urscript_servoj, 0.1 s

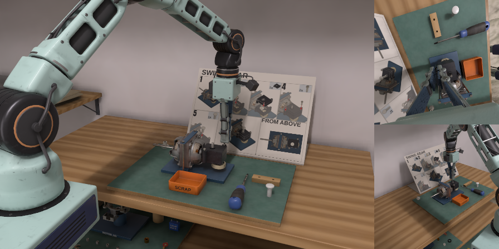R joints 17 45 -14 76 11 60 61, 566 -263 128, -1 -1 -100, -100 7 0, 7. Torso joints 399. Base. Camera -453 -464 533, 90 29 -34, 30 -95 0
servoj([0.2968, 0.7916, -0.2509, 1.3263, 0.1903, 1.0458, 1.0672])
rq_move(241)
set_torso([0.399])
set_base([0.000, 0.000, 0.0000])

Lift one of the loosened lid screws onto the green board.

servoj([0.3275, 0.7841, -0.2549, 1.2909, 0.1883, 1.0895, 1.0403])
rq_move(255)
